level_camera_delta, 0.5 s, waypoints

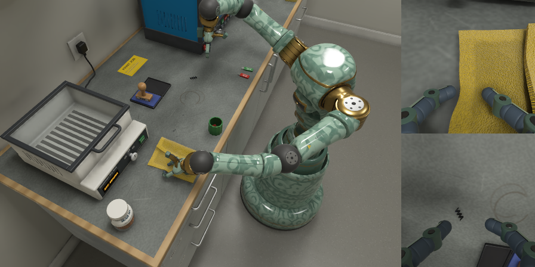R 24 629 863, 0 100 0, -13 0 -99, 26, tips 0 -19 96, 0 18 96. L -115 771 453, -65 70 30, 42 0 91, 20, tips 0 16 95, 0 -14 96. Camera 1629, -1 79 61, 100 1 0

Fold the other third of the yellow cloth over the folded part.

R500500499500499500499t500501500i500500500 L500506499499500499480t500469482i500538473
